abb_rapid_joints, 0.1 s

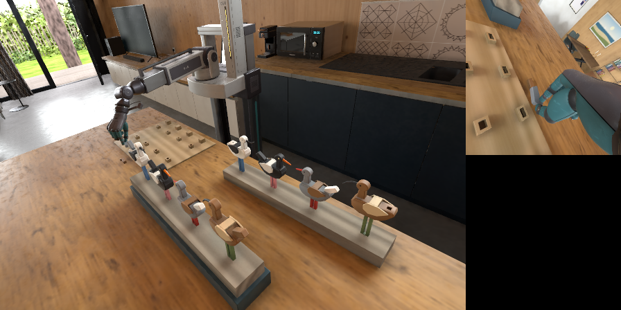R joints -8 88 119 13 -50 -25, 745 145 987, 5 -2 -100, 89 46 4, 0, tips 16 40 122, 16 60 122, 6 33 77, -8 29 69, -17 30 61. Torso joints 708. Base. Camera 1129 1298 1541, -58 -61 -54, -67 73 -11
MoveAbsJ [-8.1,87.6,118.9,13.3,-50.2,-25.0], vmax, fine, tool0;
g_MoveTo 0.0;
Set_thumb [15.6,39.5,122.2];
Set_index [16.3,59.6,121.8];
Set_middle [6.3,33.0,76.8];
Set_ring [-7.8,29.0,68.8];
Set_little [-17.1,30.5,61.3];
Set_torso [708.3];
Set_base [0.0,0.0,0.0];

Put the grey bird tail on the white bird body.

MoveAbsJ [-12.1,87.7,102.3,2.2,-48.4,-7.3], vmax, fine, tool0;
Set_thumb [16.4,46.5,119.2];
Set_index [16.3,55.5,120.8];
Set_middle [6.8,32.9,76.7];
Set_ring [-8.0,29.2,67.7];
Set_little [-16.3,30.7,62.6];
Set_base [0.0,-0.1,0.0];
